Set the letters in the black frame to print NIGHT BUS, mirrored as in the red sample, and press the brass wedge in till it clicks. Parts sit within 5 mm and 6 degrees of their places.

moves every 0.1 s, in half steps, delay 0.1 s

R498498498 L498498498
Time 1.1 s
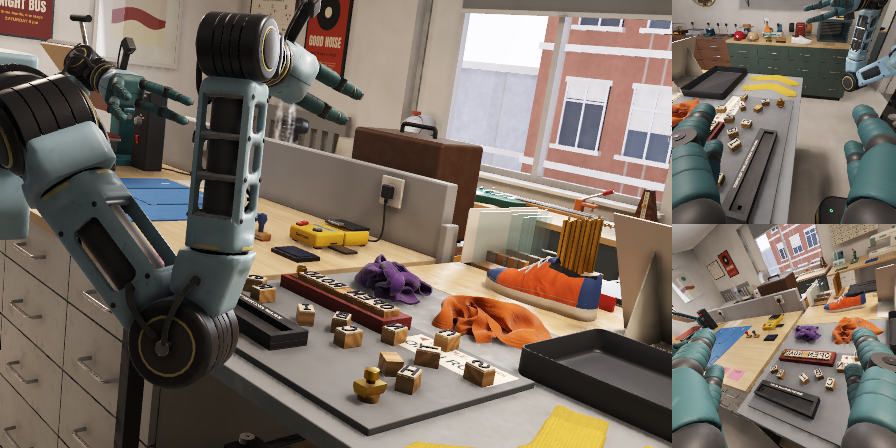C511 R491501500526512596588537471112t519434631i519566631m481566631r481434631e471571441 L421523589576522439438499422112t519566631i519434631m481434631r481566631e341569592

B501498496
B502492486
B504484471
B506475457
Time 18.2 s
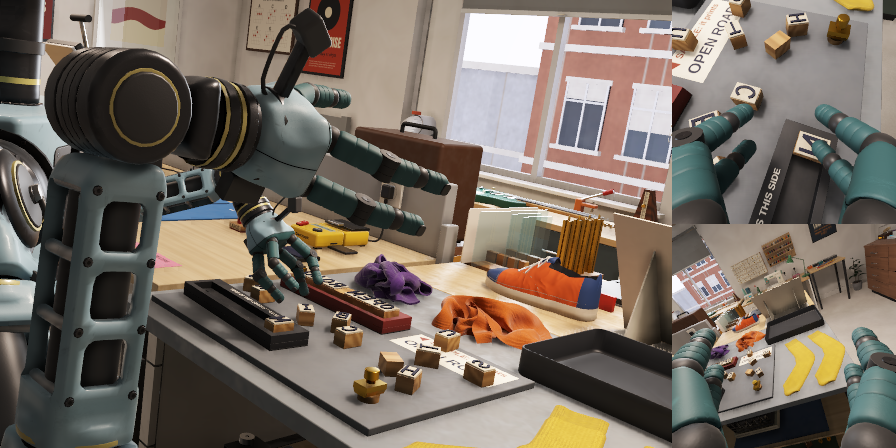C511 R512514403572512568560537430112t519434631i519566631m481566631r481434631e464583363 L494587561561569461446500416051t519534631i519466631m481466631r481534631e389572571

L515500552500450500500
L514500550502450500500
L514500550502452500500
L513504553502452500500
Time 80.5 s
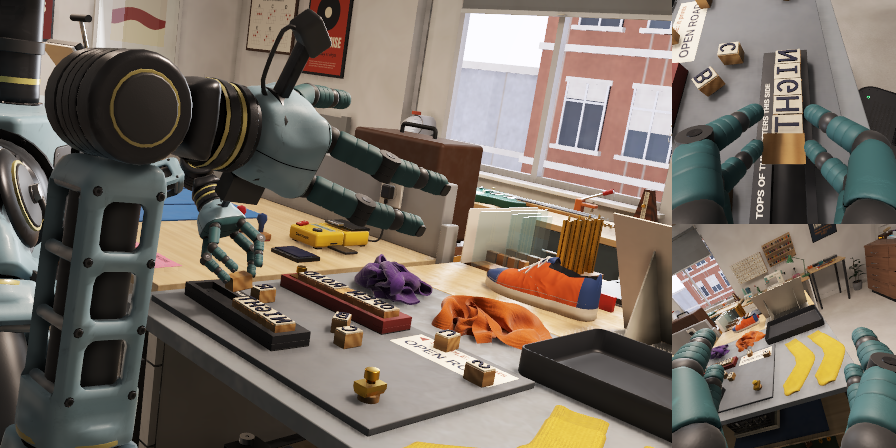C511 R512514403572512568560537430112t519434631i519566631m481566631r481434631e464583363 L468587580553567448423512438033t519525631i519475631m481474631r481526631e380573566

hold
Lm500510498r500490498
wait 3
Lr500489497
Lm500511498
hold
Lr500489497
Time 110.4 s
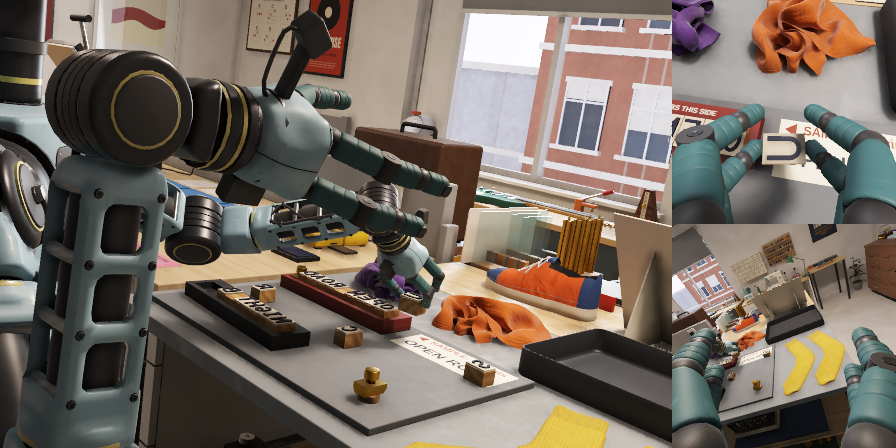C511 R512514402572512568560538430112t519434631i519566631m481566631r481434631e464583363 L544587582547571553574501433033t519524631i519476631m481474631r481527632e445569562

L358494516505582503500r500494499
L364494515505578503500
L384492513507566503500m500506499r500494499e340288567
L417492494505556503500e406232537
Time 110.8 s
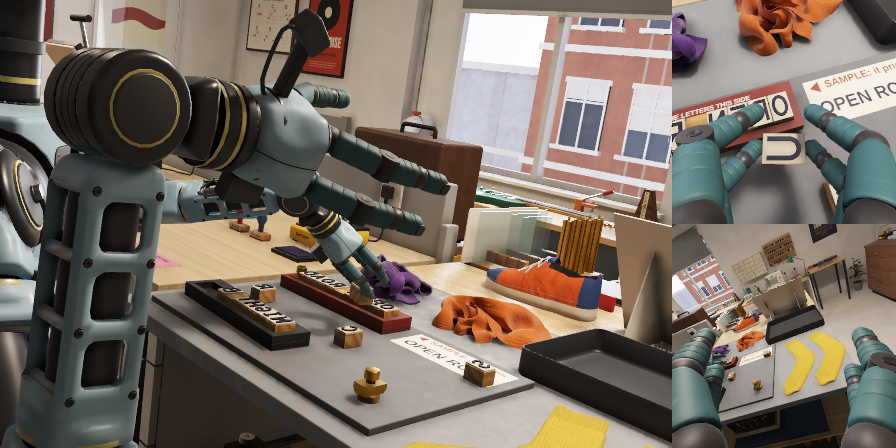C511 R511514403572512568561537430112t519434631i519566631m481566631r481434631e464583363 L522586585565570530539504408033t519525631i519476631m481474631r481526632e412562579

Re500500498 L440494488501546504500e462238506
L449496488499538504500m500507499r500493498e488298480
L447494499498532502500e486360472
L439494512500532500500e472410473
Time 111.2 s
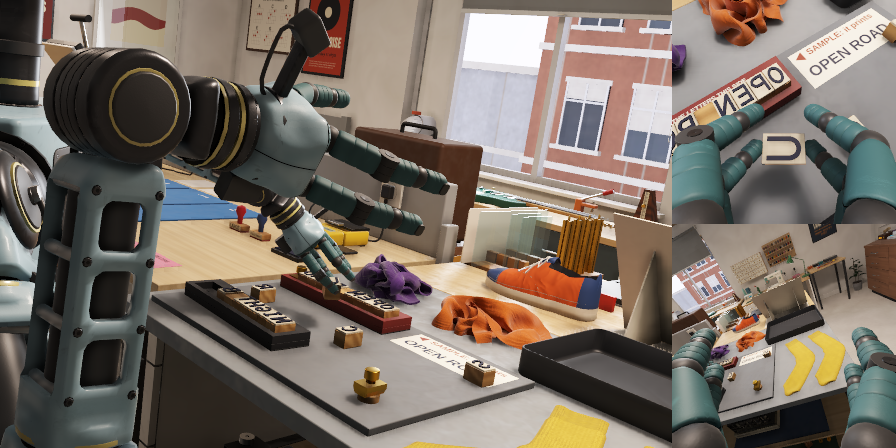C511 R512514403572512568560538430112t519434631i519566631m481566631r481434631e464583362 L510586584570571513511507401033t519525631i519475631m481474631r481526632e399523583

L427494521502536500500r500493498e449458478
L417496523504542499500m500508498r500492498e425504484
L408496521504548499500
L393498516502560498500m500509498
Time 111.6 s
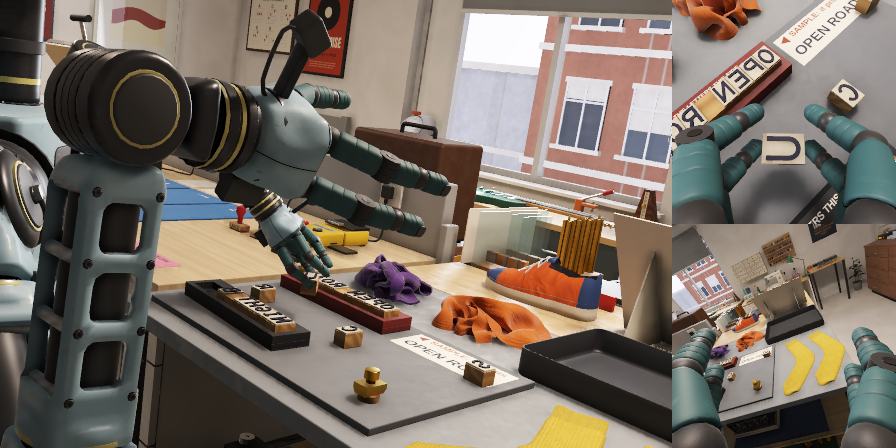C511 R512514403572512568560538430112t519434631i519566631m481566631r481434631e464583363 L499586586570571500491508401033t519525631i519475631m481474632r481526631e392513579

L378498512502572498500r500492498
L366498513501582496500m500509498
L362498514501584494500m500510498r500491498
L372500514501578494500
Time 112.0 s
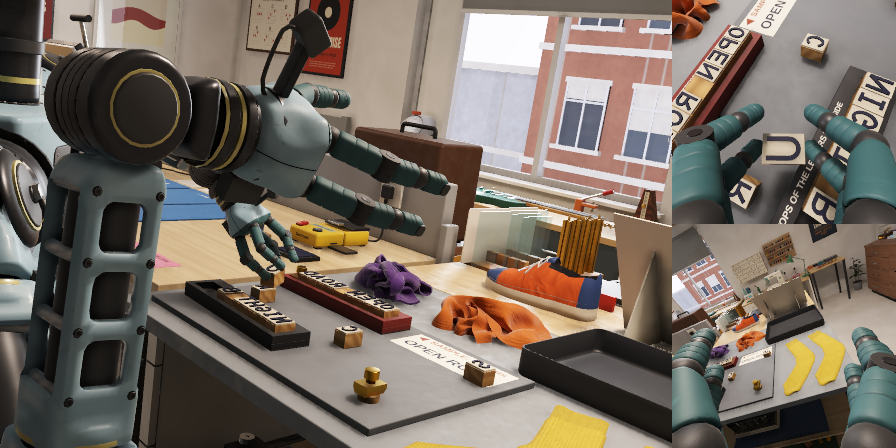C511 R512514403572512568560537430112t519434631i519566631m481566631r481434631e464583363 L481586589566572477457510410033t519525631i519475631m481474632r481526631e378519576

L392502512501566496500
L418504508502548498500m500510497
L444508505500532500500m500511497r500490498
L468508502500518500500
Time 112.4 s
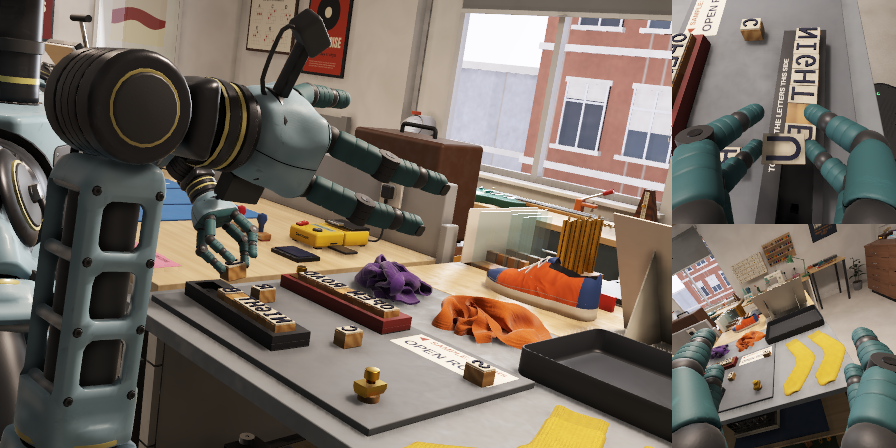C511 R512514403572512568560537430112t519434631i519566631m481566631r481434631e464583363 L463586590555570454427512432033t519525631i519475631m481474632r481526631e373522574

L484508501
Lm500511497
Lr500489497
hold
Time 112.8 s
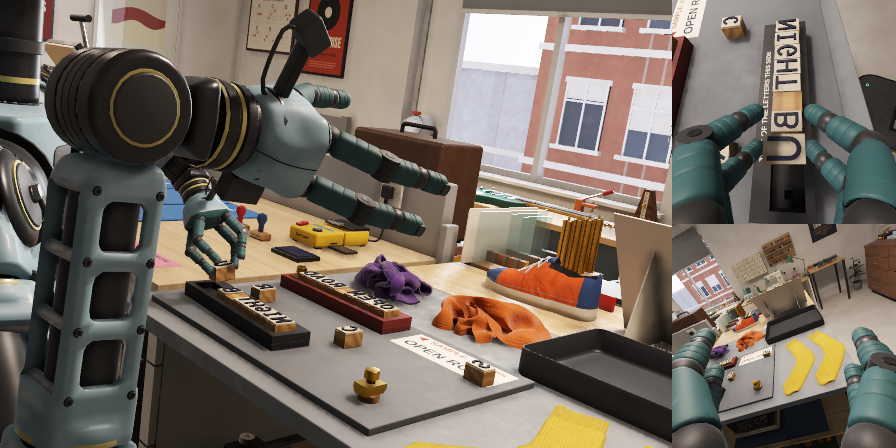C511 R512514403572512568560537430112t519434631i519566631m481566631r481434631e464583363 L459588591551570450422513438033t519525631i519475631m481474631r481526631e373523574

Lm500511497
Lr500488497
Lm500512497
hold
hold
L499498496r500487497
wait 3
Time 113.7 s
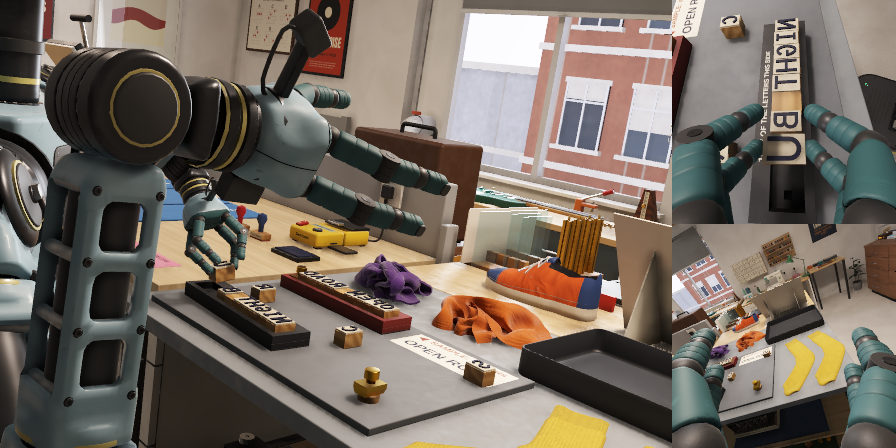C511 R512514403572512568560537430112t519434631i519566631m481566631r481434631e464583363 L459588591551570450422512438033t519525631i519475631m481475631r481526631e373523574

L501506496500502500500m500513497r500486497
L504512491m500513496r500486496
L504520491
L505522493500502502500r500486496
L501522496m500514496
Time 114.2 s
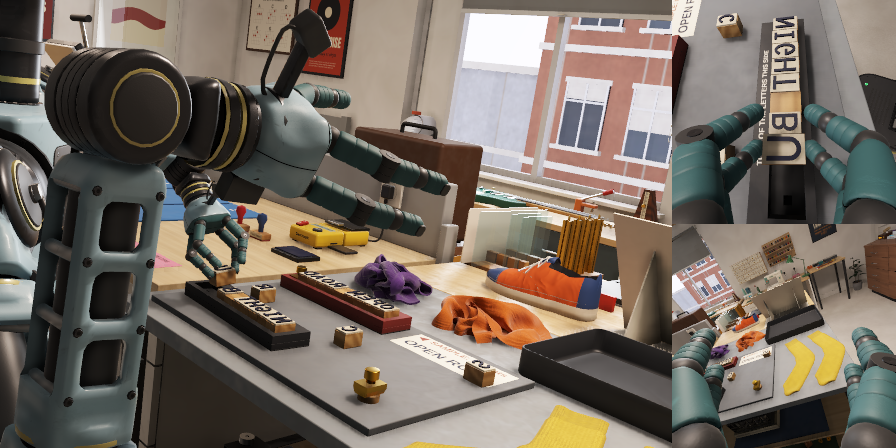C511 R512514403572512568560537430112t519434631i519566631m481566631r481434631e464583363 L459590590550570449422512439033t519525631i519475631m481474631r481526631e374523575

L499518496r500486496
L497514496500500500500r500485496
L495510497
L495508497
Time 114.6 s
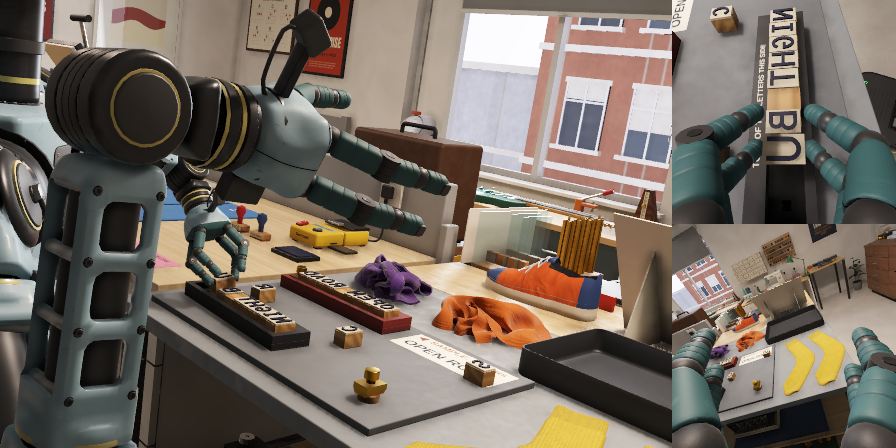C511 R512514403572512568560537430112t519434631i519566631m481566631r481434631e464583363 L460593589550570449421512439033t519525631i519475631m481474631r481525631e375524576

L498510498m500515496
L502514500495500507500
L506516501490500512500
L510514498487500515500
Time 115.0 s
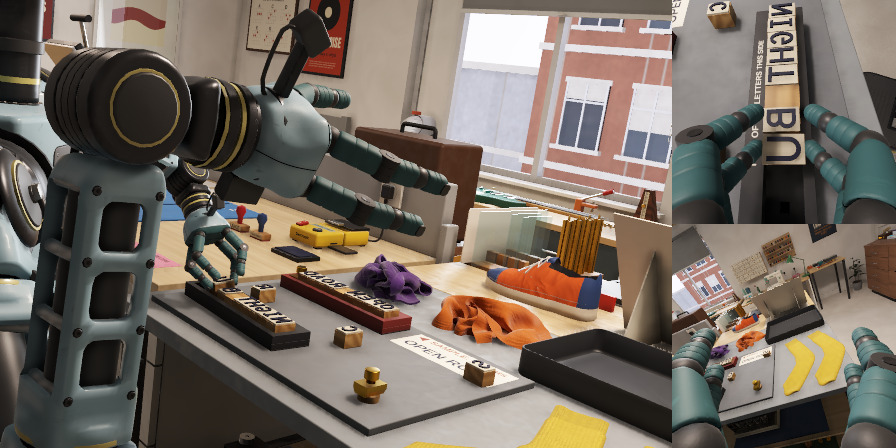C511 R512514403572512568560537430112t519434631i519566631m481566631r481434631e464583363 L460595589549570448421510439033t519525631i519475631m481474631r481525631e376525576

L511510496489500515500r500484496
Lm500516496r500484495
hold
hold
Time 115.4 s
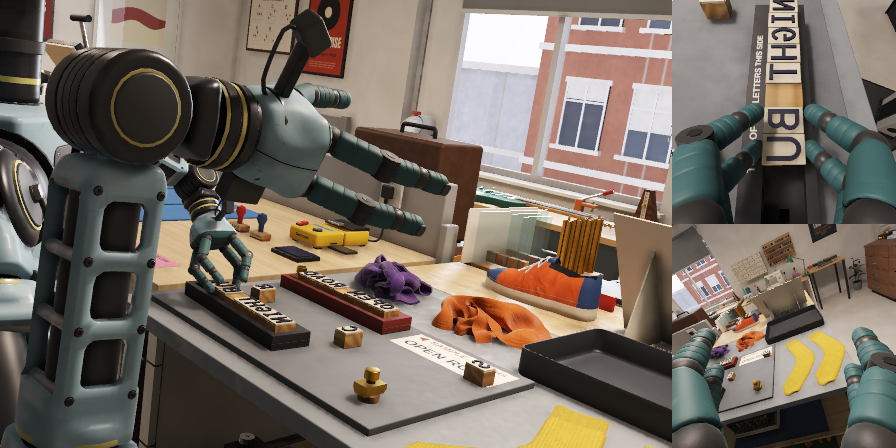C511 R512514403572512568560537430112t519434631i519566631m481566631r481434631e464583363 L461597589543571444421500439033t519525631i519475631m481474631r481525631e380527578

hold
Lr500484495
Lm500517496
Lt500510500i500491500m500507498r500494497
Lm500505498r500495498
Lm500504498r500497498
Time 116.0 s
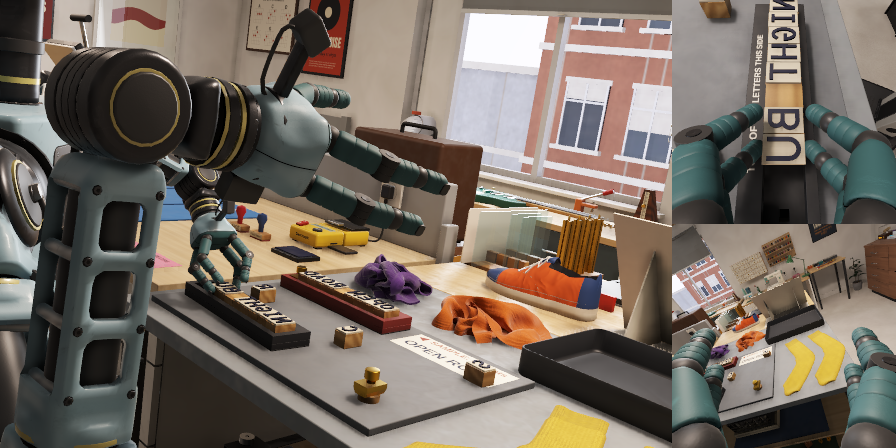C511 R512514403572512568560537430112t519434631i519566631m481566631r481434631e464583363 L461597589543571444421500439040t519529632i519472631m481474631r481526631e381527579

Lm500502498r500498498
Li500498500m500501499r500499499
Lm500499499r500500499
Lm500498500r500501500
